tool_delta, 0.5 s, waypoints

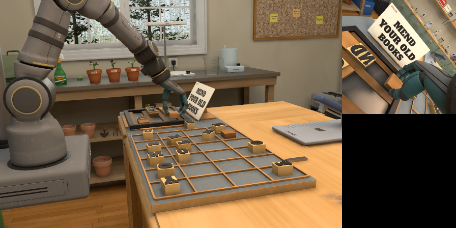R -2 239 1028, -12 99 -4, 97 12 22, 29, tips 12 19 104, 18 60 105, 4 61 105. Base. Camera 297, -1 23 97, 100 4 0

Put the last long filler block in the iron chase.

R499503513496500500486t501512497i500492498m500495499
